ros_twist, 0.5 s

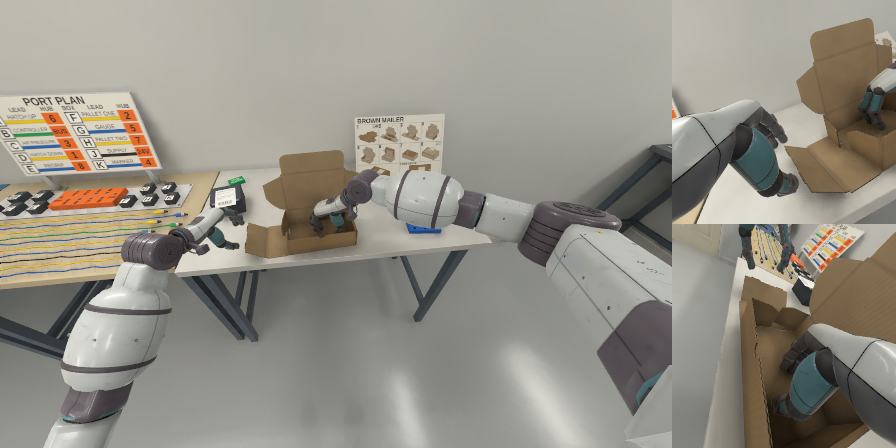R 746 -48 873, 0 0 -100, 49 87 0, 46, tips 20 24 153, 29 89 154, 6 92 154. L 710 256 940, 34 -33 -88, -92 7 -38, 60, tips 21 -18 153, 30 -98 155, 6 -99 154. Base. Head -7 45. Camera 174 -10 1483, 70 -9 -71, -12 -99 0

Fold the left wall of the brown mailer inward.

right_twist: {linear: {x: 0.000, y: 0.000, z: 0.000}, angular: {x: 0.00, y: 0.00, z: 0.00}}
right_gripper: {position: 0.048}
right_thumb: {thumb_x: 0.000, thumb_y: 0.000, thumb_z: 0.000}
right_index: {index_x: 0.000, index_y: 0.000, index_z: 0.000}
right_middle: {middle_x: 0.000, middle_y: 0.000, middle_z: 0.000}
left_twist: {linear: {x: -0.003, y: 0.027, z: -0.071}, angular: {x: -0.51, y: 0.20, z: 0.44}}
left_gripper: {position: 0.068}
left_thumb: {thumb_x: 0.000, thumb_y: 0.006, thumb_z: 0.000}
left_index: {index_x: 0.000, index_y: -0.008, index_z: 0.000}
left_middle: {middle_x: 0.000, middle_y: -0.006, middle_z: 0.000}
cmd_vel: {linear: {x: 0.000, y: 0.000}, angular: {z: 0.000}}
head: {pan: 0.00, tilt: 0.00}
